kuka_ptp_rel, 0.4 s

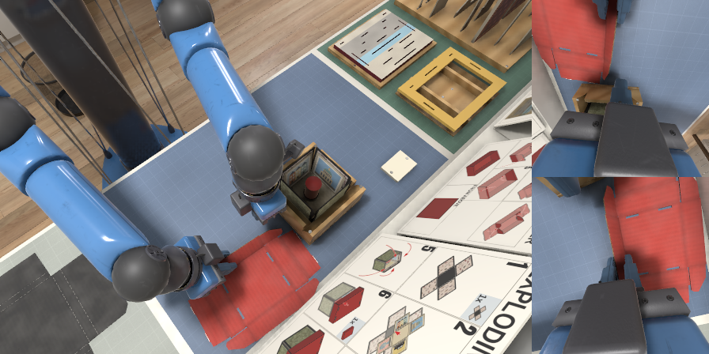R joints -7 24 64 27 -81 -77, 591 -52 27, 7 46 -88, 99 -16 0, 18. L joints -18 27 73 0 -101 -79, 574 57 82, 0 0 -100, -99 12 0, 0. Torso joints 725. Base. Camera 758 -84 694, -34 29 -89, 67 75 -1

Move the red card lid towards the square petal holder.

R: PTP_REL {A1 0.00, A2 -0.11, A3 0.22, A4 0.00, A5 -0.12, A6 0.06}
R: GRIP(0.0)
L: PTP_REL {A1 0.01, A2 0.06, A3 -0.13, A4 0.00, A5 0.04, A6 -0.01}
